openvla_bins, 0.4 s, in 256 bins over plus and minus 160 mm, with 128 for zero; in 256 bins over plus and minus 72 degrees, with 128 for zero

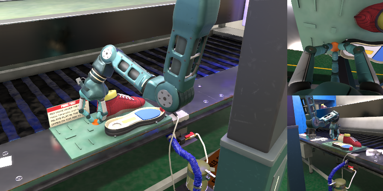R -172 84 992, 0 89 45, 96 -12 24, 19, tips 0 -17 152, 15 9 152, -16 9 152. Base. Camera 1400, 0 -89 -45

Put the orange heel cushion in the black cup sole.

162 128 128 129 157 143 7 128 128 128 128 128 128 128 128 128 128 128 128
